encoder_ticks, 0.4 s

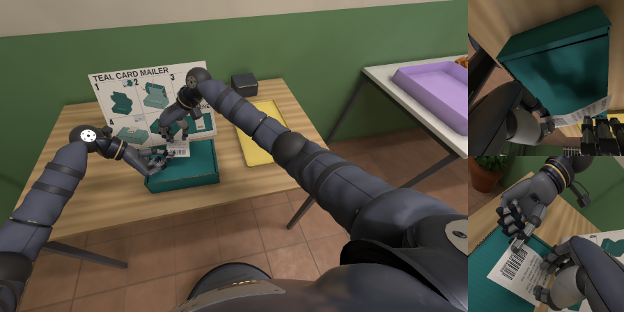R joints 58 2 -45 62 67 -79 -46, 595 62 922, 0 0 -100, 7 100 0, 26, tips 15 26 124, 21 67 125, 4 68 125, -13 68 122, -28 70 109. L joints 38 34 -37 87 92 -85 141, 528 89 915, 13 -98 -16, 40 -9 91, 0, tips 15 -41 124, 17 -51 125, 6 -45 62, -10 -43 56, -22 -42 50. Torso joints 711. Base. Head -15 54. Camera 121 -18 1413, 57 -15 -81, -25 -97 0
2713,2076,1531,2748,2811,1148,1526,26,15,26,124,21,67,125,4,68,125,-13,68,122,-28,70,109,2479,2437,1628,3041,3098,1085,3658,0,15,-41,124,17,-51,125,6,-45,62,-10,-43,56,-22,-42,50,711,0,0,2048,1882,2658

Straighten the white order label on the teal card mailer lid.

2682,2070,1523,2717,2801,1188,1488,26,15,27,124,21,66,126,4,68,125,-13,68,122,-28,69,109,2461,2432,1624,3027,3088,1104,3638,0,19,-54,119,19,-38,120,6,-45,62,-10,-43,56,-22,-42,50,711,0,0,2048,1882,2658
